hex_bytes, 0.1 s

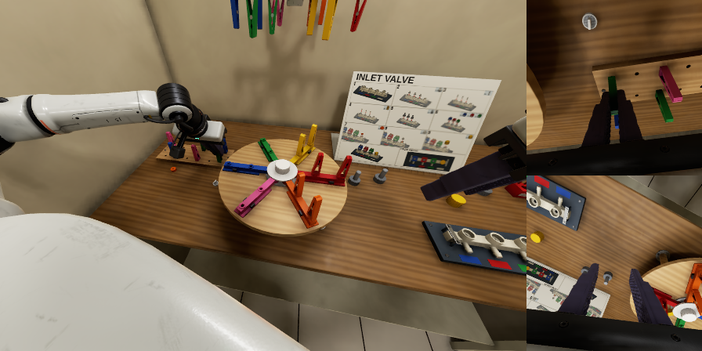R 292 209 175, 8 93 36, -99 12 -10, 50. L -157 380 484, 9 86 50, -98 0 18, 11. Base. Head 28 46. Camera 443, 0 72 70, 100 0 0

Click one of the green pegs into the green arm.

8008008008008008009C97637C06F67E37FA7D0FFF800800800800800
